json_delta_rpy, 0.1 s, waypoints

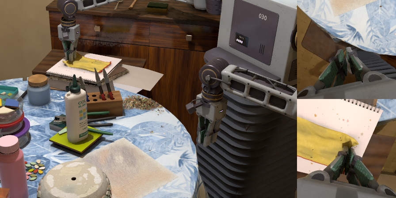R 511 -674 820, -1 0 -100, 59 -81 -1, 3. L 442 173 851, 0 1 -100, 10 -100 -1, 10. Camera 1283 1019 1659, -50 -71 -50, -82 56 3

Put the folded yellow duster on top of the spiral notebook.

{"right": {"position": {"x": -0.3, "y": 0.1, "z": 0.3}, "rotation": {"roll": -0.7, "pitch": -0.4, "yaw": -0.6}, "grip": 0.00}, "left": {"position": {"x": -0.2, "y": 0.1, "z": 0.1}, "rotation": {"roll": -0.2, "pitch": -0.1, "yaw": 0.3}}}
